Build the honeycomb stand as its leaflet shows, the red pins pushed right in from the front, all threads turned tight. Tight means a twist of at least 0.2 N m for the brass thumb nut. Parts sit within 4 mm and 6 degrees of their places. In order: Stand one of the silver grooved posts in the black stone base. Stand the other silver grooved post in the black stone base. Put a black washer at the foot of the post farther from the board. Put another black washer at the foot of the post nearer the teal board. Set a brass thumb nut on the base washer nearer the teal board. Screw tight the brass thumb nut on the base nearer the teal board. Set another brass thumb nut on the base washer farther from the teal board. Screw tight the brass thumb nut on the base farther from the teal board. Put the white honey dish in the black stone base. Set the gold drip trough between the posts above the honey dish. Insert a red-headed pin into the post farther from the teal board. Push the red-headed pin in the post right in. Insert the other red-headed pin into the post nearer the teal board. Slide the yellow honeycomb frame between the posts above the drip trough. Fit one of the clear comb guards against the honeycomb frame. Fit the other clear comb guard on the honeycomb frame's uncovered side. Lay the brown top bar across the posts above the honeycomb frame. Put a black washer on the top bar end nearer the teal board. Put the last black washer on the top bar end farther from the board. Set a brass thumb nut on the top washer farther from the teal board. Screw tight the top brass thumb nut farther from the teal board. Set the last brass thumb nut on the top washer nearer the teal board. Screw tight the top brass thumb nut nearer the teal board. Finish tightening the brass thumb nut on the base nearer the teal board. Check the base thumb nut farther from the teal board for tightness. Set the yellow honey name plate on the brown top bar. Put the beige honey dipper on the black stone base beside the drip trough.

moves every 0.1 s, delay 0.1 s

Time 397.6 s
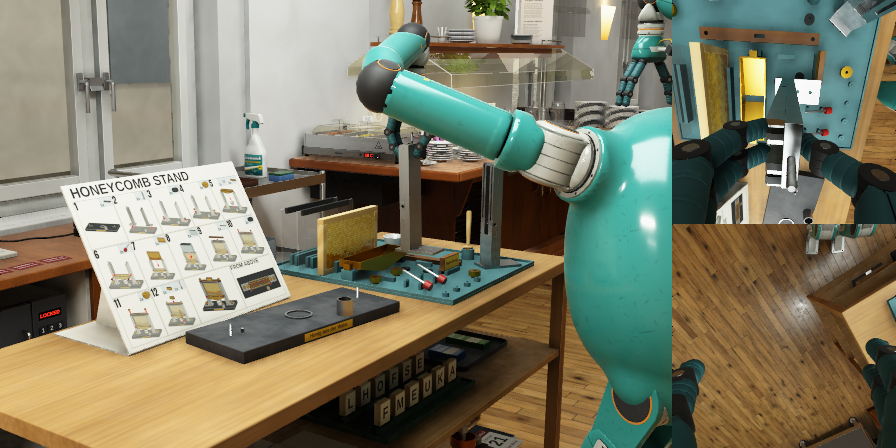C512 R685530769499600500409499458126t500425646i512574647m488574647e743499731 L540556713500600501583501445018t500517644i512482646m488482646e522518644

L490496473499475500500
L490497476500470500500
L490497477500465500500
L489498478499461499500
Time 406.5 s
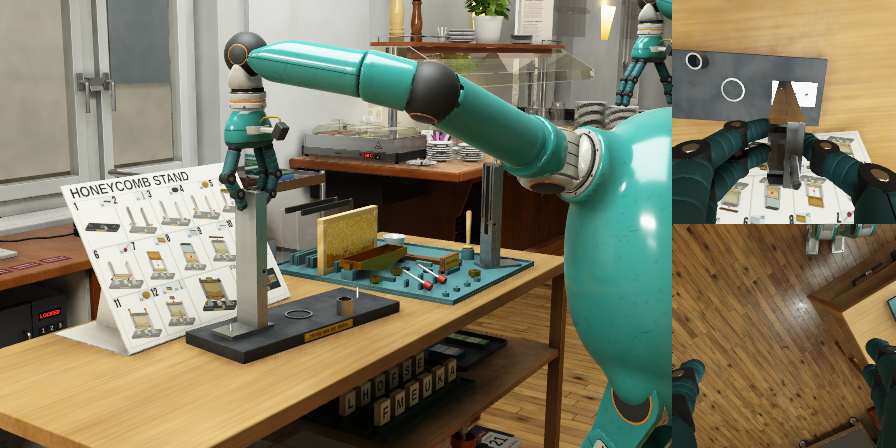C512 R685530769499600500409499458126t500425646i512574647m488574647e743499731 L466564600501600499433500426018t500518645i512483646m488483646e537518583

L501498500
hold
L501500500t500482492i500515494m500515494
Lt500494498i500505498m500505498
Lt500501500i500499500m500499500
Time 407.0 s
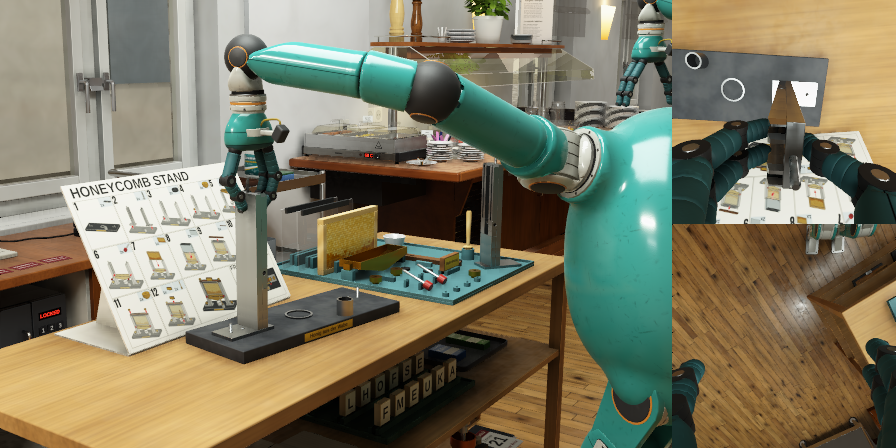C512 R685530769499600500409499458126t500425646i512574647m488574647e743499731 L466565600500600499432500426018t500518645i512483646m488483646e538518583

Lt500502500i500498500m500498500
Lt500503500i500497500m500497500
Lt500504500i500496500m500496500
Lt500506500i500494500m500494500
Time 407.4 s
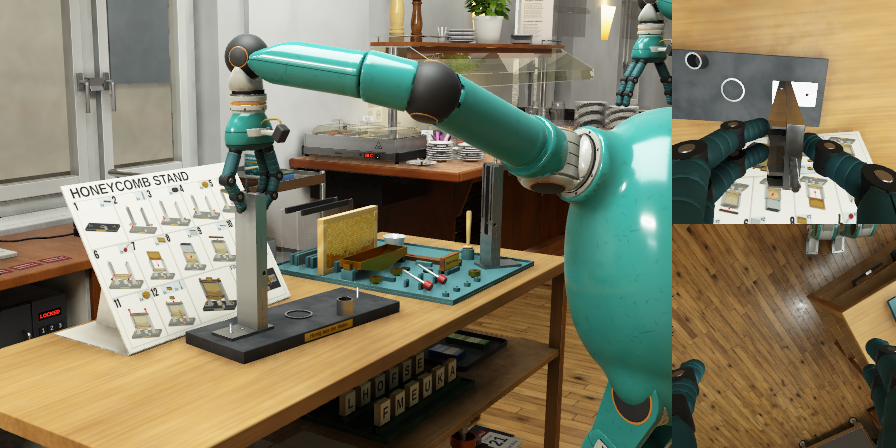C512 R685530769499600500409499458126t500425646i512574647m488574647e743499731 L466565600500600499433500426025t500522645i512480646m488479646e538518583

hold
hold
hold
hold
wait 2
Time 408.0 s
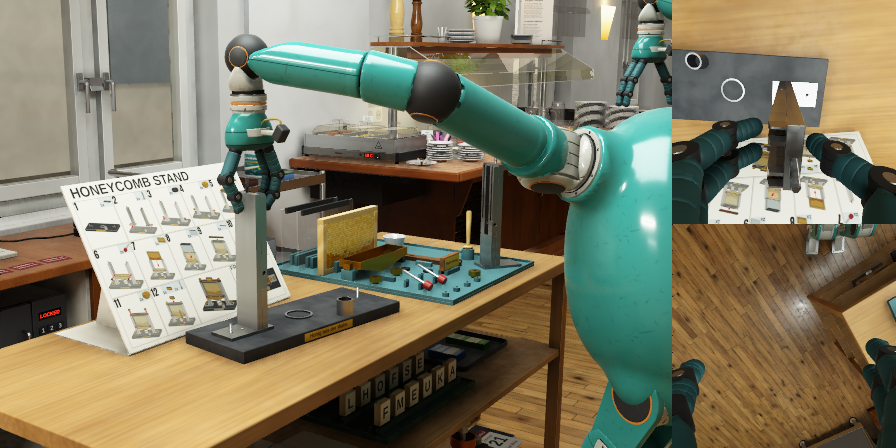C512 R685530769499600500409499458126t500425646i512574647m488574647e743499731 L466565600501600499432500426035t500527645i512475646m488475646e538518583

hold
L499500500
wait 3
L500488500t500502500i500497500m500497500
L500474499500501500500
